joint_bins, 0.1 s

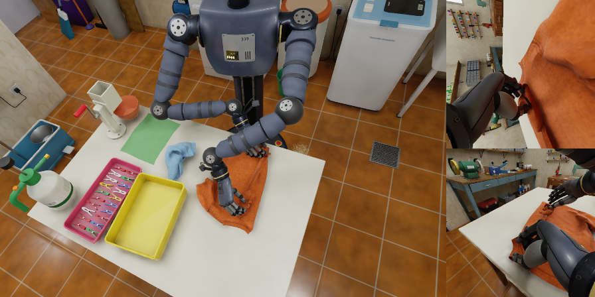R joints 45 22 -95 119 -8 -66 118, 376 116 914, 6 62 -78, 99 3 11, 24, tips 15 27 124, 21 65 125, 4 67 125, -13 66 121, -28 67 109. L joints 75 -2 -107 62 33 -86 51, 633 46 914, 8 70 -71, -98 19 7, 25, tips 15 -27 124, 21 -67 125, 4 -67 125, -12 -66 122, -28 -67 109. Torso joints 775. Base. Camera 968 147 1879, -51 -18 -84, -15 98 -12

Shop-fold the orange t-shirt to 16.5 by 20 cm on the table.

128 128 128 128 128 128 128 61 128 128 128 128 128 128 128 128 128 128 128 128 128 128 128 128 128 128 128 128 128 128 61 128 128 128 128 128 128 128 128 128 128 128 128 128 128 128 128 128 128 128
